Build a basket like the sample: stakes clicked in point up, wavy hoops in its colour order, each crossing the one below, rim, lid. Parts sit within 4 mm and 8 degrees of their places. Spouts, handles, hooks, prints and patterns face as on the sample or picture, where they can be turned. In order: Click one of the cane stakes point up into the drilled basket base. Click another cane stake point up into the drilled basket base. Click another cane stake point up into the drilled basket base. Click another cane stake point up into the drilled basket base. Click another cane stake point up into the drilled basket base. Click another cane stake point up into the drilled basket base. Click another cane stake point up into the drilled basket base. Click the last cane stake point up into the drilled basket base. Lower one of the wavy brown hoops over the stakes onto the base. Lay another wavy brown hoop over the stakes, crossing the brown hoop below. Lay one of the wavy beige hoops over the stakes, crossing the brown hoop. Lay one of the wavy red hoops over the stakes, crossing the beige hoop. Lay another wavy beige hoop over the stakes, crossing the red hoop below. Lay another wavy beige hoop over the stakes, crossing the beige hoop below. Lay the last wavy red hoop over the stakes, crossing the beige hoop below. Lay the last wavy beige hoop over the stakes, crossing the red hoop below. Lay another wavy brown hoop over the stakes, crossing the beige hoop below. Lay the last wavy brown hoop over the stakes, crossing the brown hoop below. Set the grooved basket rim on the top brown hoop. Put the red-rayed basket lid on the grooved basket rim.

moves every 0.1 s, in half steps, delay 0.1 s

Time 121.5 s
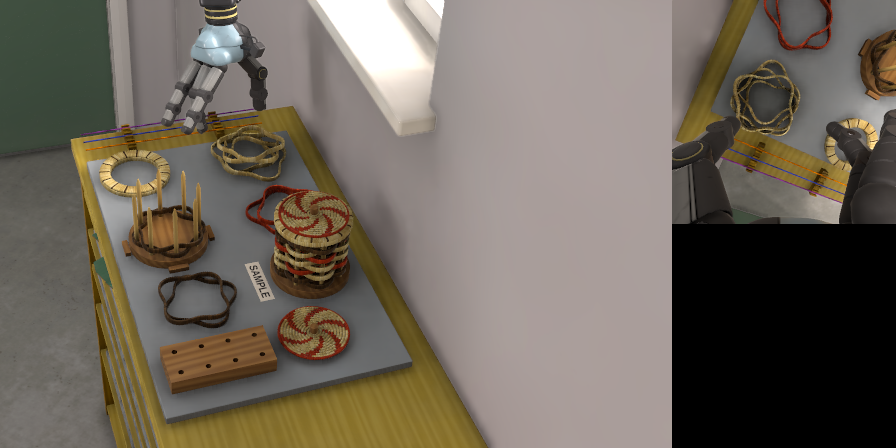C541 R469803677513596476430492429119t500427676i530625657m500570678r470625657e426664611

R508520516
hold
hold
hold
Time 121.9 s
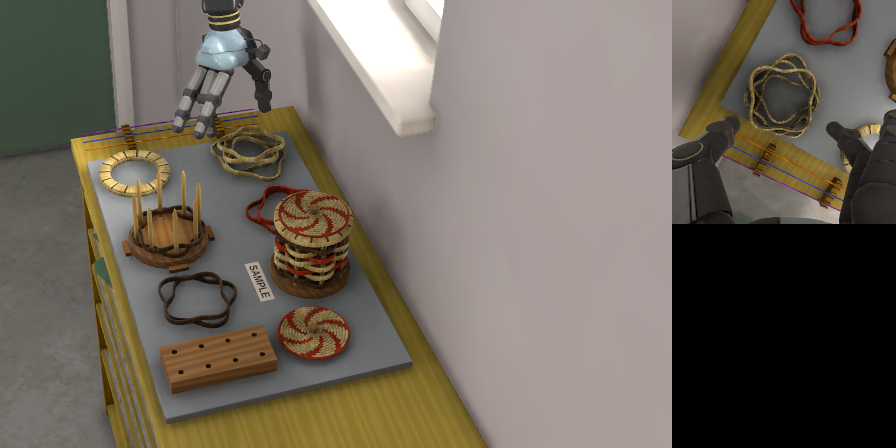C541 R471806680516596477433493426119t500427676i530625657m500570678r470625657e425668613

R502500499500500500500
hold
hold
hold
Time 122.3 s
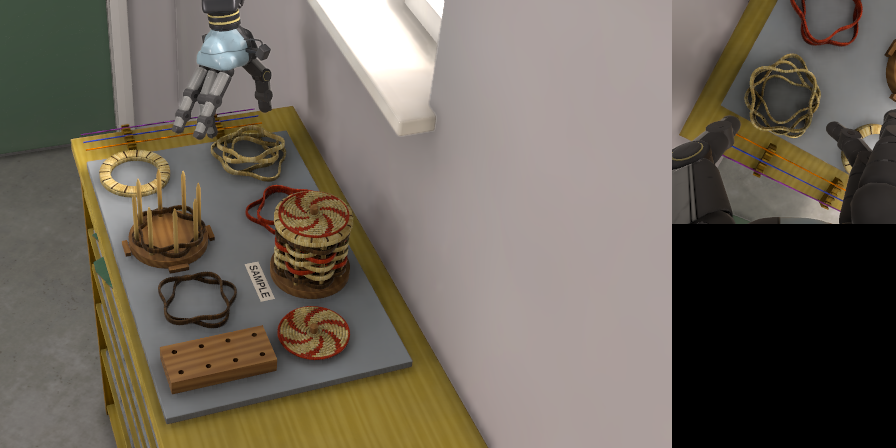C541 R471806680516596477433493426119t500427676i530625657m500570678r470625657e425668613

R501518497499502498500
R503538496498504496500
R501546497498504496500
R502538499
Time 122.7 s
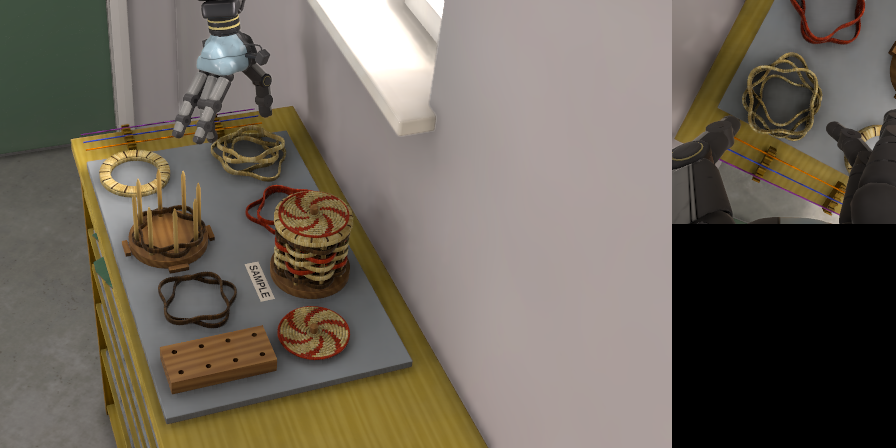C541 R471812680517595475432494427119t500427676i530625657m500570678r470625657e423675614

R500528500
R500520500
hold
hold
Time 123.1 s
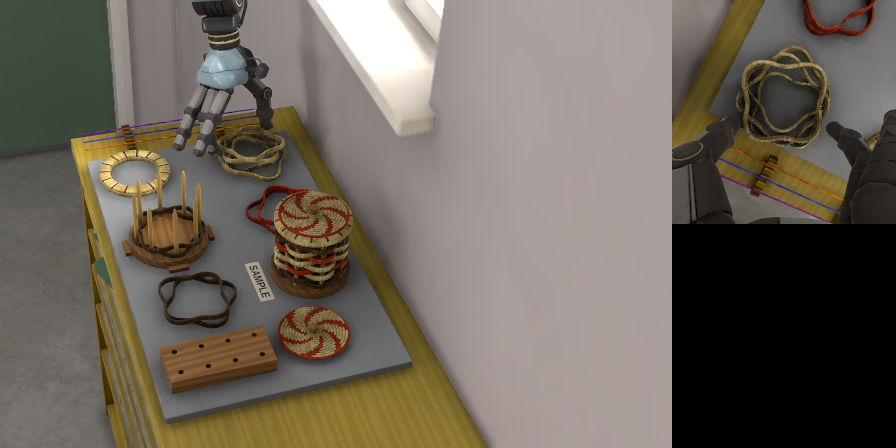C541 R472817680518595475431494428119t500427676i530625657m500570678r470625657e422680614

hold
hold
R500502500t500504500m500498500
Rt500508500m500495500
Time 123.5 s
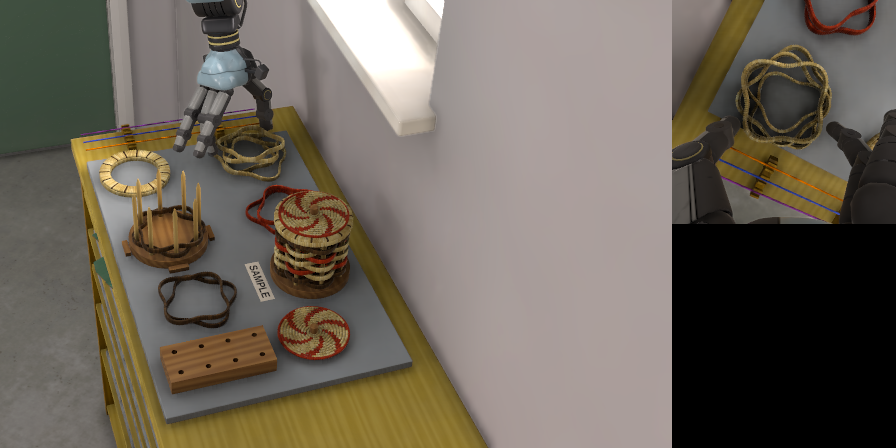C541 R471817680518595475431494428118t500428676i530625657m500570678r470625657e422680614

Rt500506500
R500500500t500503500m500495500
Rm500495500
Rt500501500m500495500
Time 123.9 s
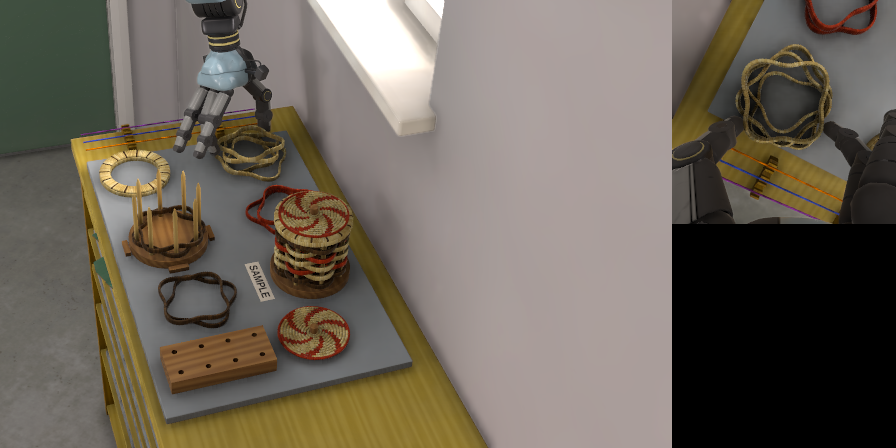C541 R471818680518595475431494428107t500433676i530625657m500564678r470625657e422680614

Rt500502500m500495500
Rt500504500m500495500
Rt500501500i500499501r500499501
Rt500505500i500495504m500490500r500495504
Rt500509500i500493506m500484500r500493506
Rt500510500i500493506r500492506
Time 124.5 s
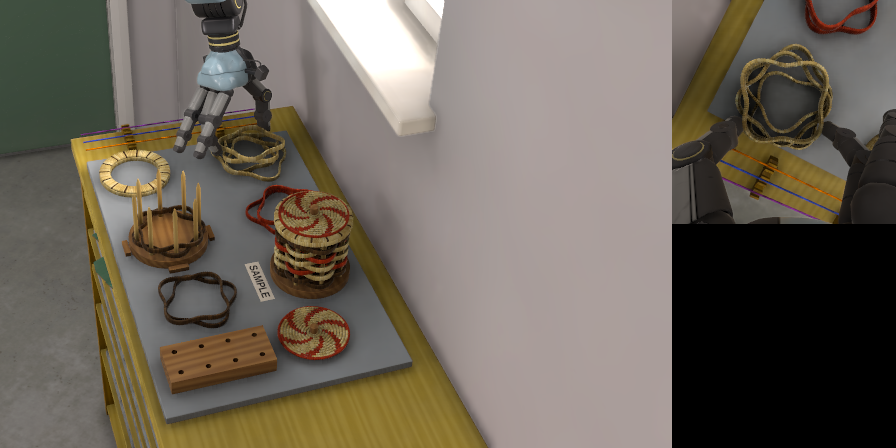C541 R471817680518595475431494428102t500434676i530622659m500560678r470622659e422680614

R499496498t500513501i500492506m500483500r500492506
R499478498500504500500i500492506r500492506
R500456496503512501500i500492506r500492505
R495438482503522501500t500512500i500492505r500492505
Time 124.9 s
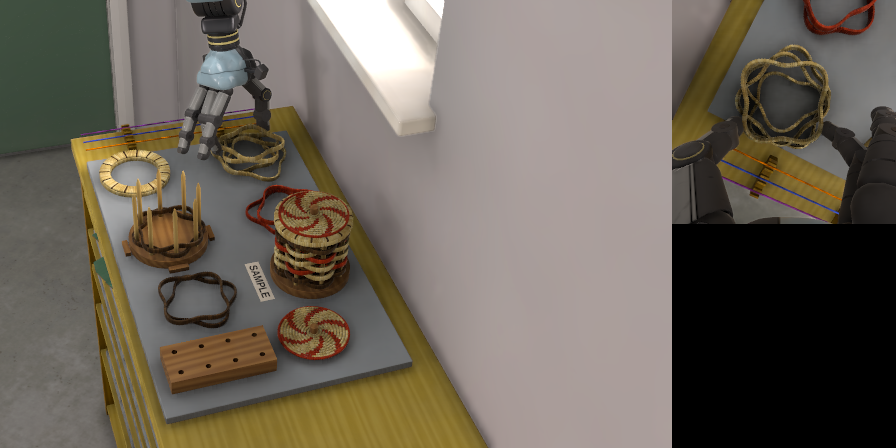C541 R471815680517595475430494429101t500435676i530613666m500560678r470612667e423675614

R490430467503532501500i500492505m500482499r500492505
R486434451504538503500i500493504r500492505
R480444440504538503500t500511500i500492504r500492504
R478454432504538503500r500492504
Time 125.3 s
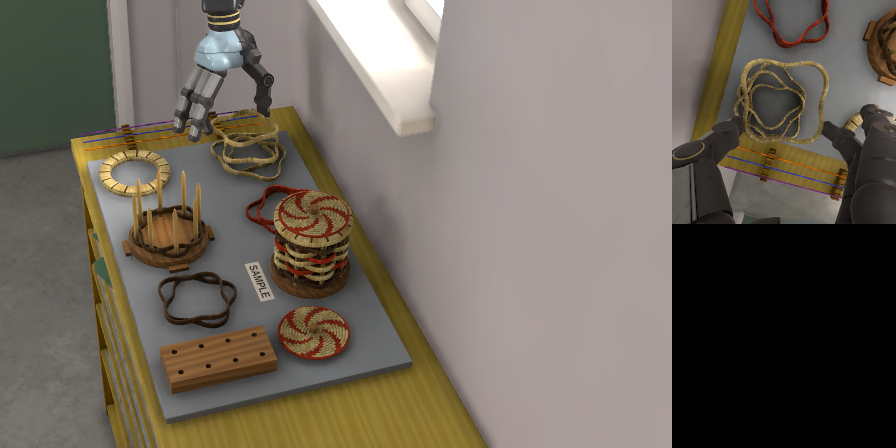C541 R468801672511596475415496448101t500435676i530604672m500560678r470602673e429655609

R476460429501538502500i500495503r500494503
R476468424501538502500i500495502m500482500r500496502
R473472424503538501500
R473476422503538501500
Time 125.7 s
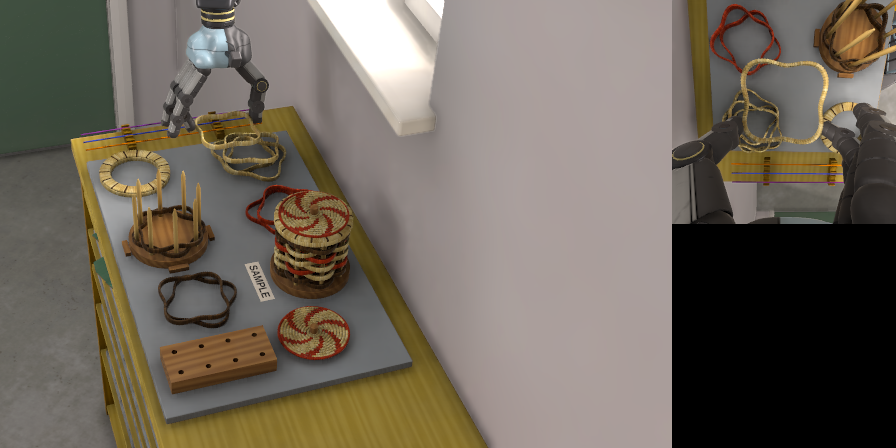C541 R463793657504597476404497473101t500436676i530596676m500560678r470595676e432637601

R473480422503538501500
R473484422503538501500
R474486421503536501500
R472490420503536501500
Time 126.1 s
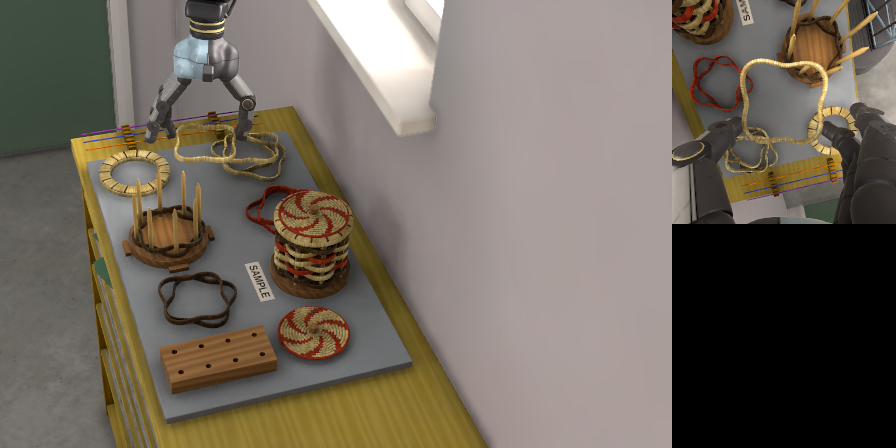C541 R457789640498598479400499501101t500435676i530595676m500559678r470595676e433624594

R472494420503538501500
R473498422502538499500
R474504425502536499500
R480512440502528499500
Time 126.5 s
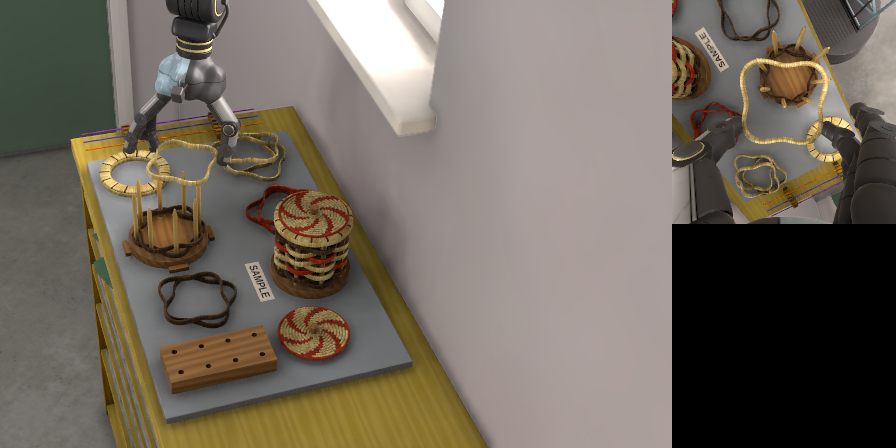C541 R451788623494598483404499529101t500435676i530595676m500559678r470595676e434616588

R487516457502522499500
R492512480
hold
hold
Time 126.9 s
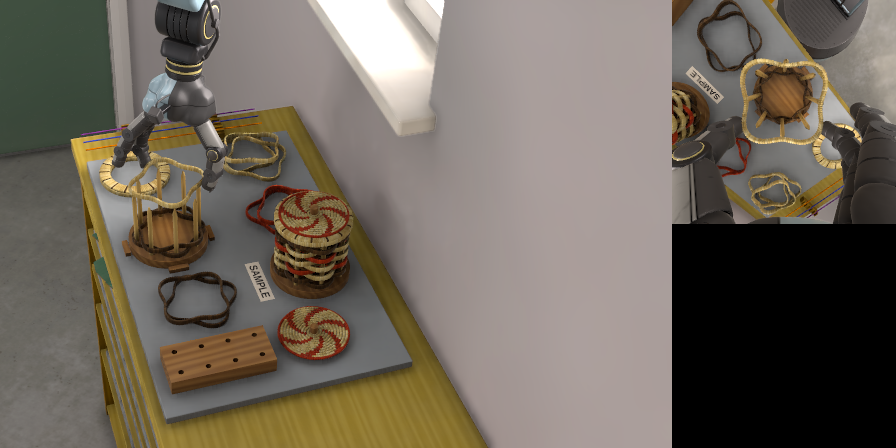C541 R448791616492599485409499541101t500435676i530595676m500559678r470595676e434616587

hold
hold
R500508500497502504500
R500516500496502505500
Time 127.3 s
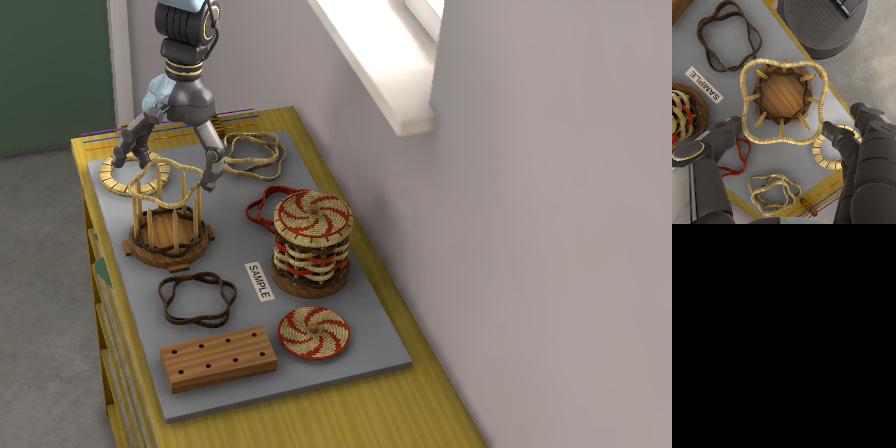C541 R448792616491598484409499541101t500435676i530595676m500559678r470595676e435617587

R500522500497502504500
R500522500499500503500
R499522498
R500524500
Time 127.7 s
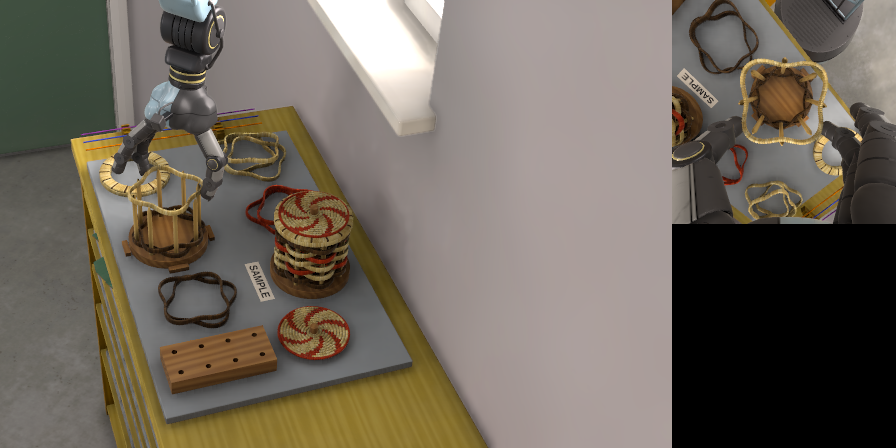C541 R448796616489598483409497542101t500435676i530595676m500559678r470595676e437622588

R500530500
R500536500
R499546498
R499554498
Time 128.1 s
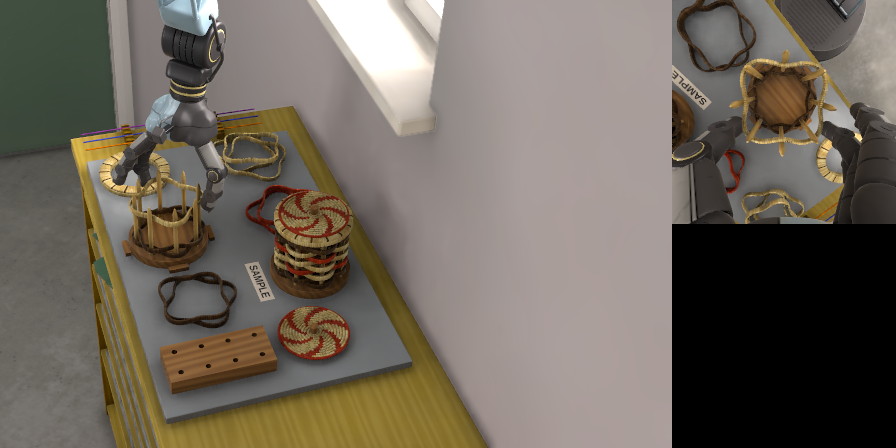C541 R448804616489598483409497542101t500435676i530595676m500559678r470595676e439629590

R500550500
R500540500
R500528500
R500520500
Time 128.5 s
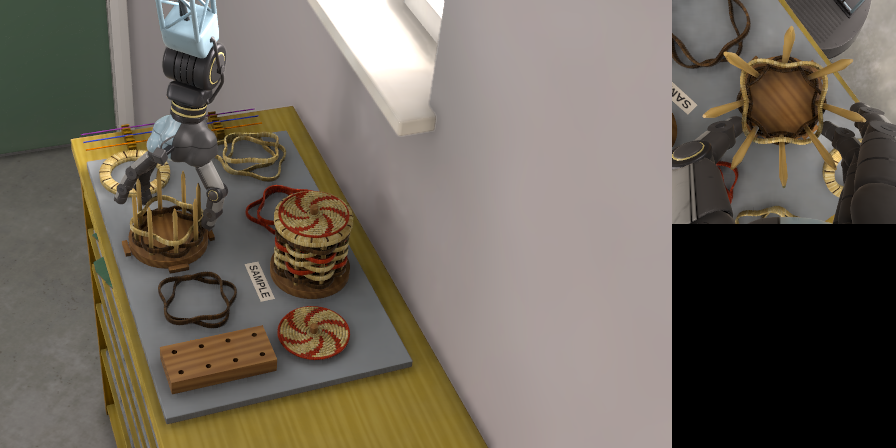C541 R448813616489598483409497542101t500435676i530595676m500559678r470595676e440637592

hold
R500502500
hold
hold
R500502500t500509501m500487500
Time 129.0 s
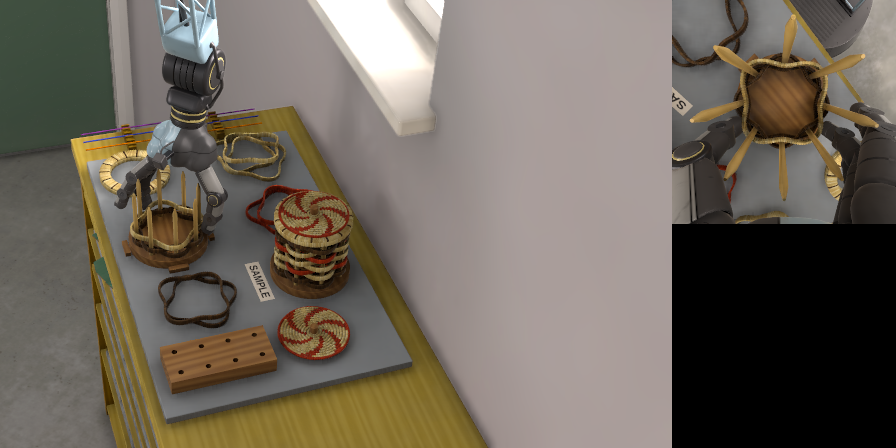C541 R448815616489598483409497542101t500435676i530595676m500560678r470595676e440638592

Rt500503500m500496500
Rt500499500m500501500
hold
Rt500499500
R500498500t500499500m500501500
R500480500t500497501m500503500
R500458500t500497501
R502428499t500497500i500505497m500503500r500505497
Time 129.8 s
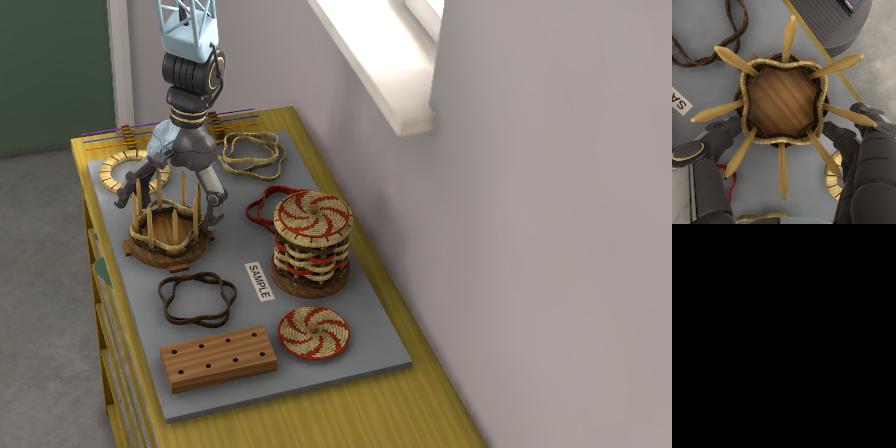C541 R448812616489598483409497542108t500431676i530595676m500563678r470595676e440634591

R502410499502498499500t500495500i500516492m500505500r500516491
R514402502505494497500t500495500i500517491m500506500r500517491
R528408506505492497500i500519488m500505500r500520487
R547426512506492499500i500515489r500515489
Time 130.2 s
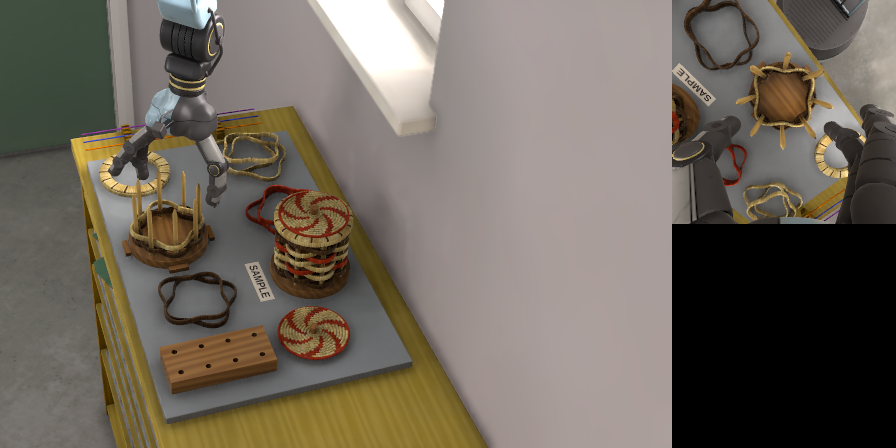C541 R450793616492599486408498539119t500427676i530610668m500569678r470611668e437617584

R562452515506492499500i500511491r500511492
R582480518506492499500t500501500i500506495
R593502521506490499500t500503500r500503498e533530476
R597524521507490496500e536550483
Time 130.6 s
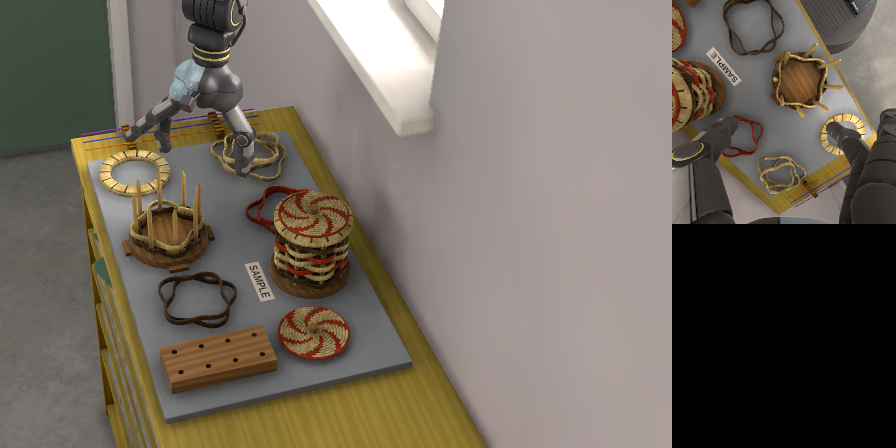C541 R465784620493599490406497533121t500426676i530624658m500570678r470624658e442617577

R593538523507490496500e539564484
R587552520508492498500e539574484
R584560517510492497500e537580485
R572570517509490495500r500502498e534584487
